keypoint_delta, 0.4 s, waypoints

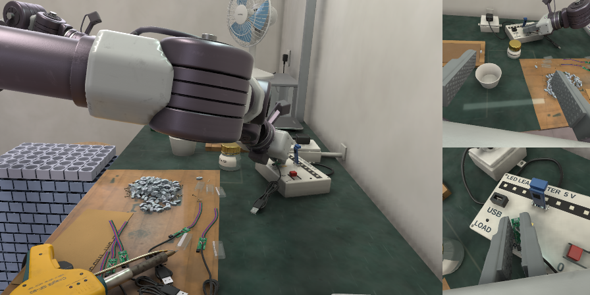R 150 285 790, 47 59 66, 82 0 -58, 11. L -228 105 906, 91 38 -18, -24 10 -97, 104. Camera 333, 1 31 95, 100 -3 0

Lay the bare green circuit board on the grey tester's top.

R499503500488500509513500491 L500500500
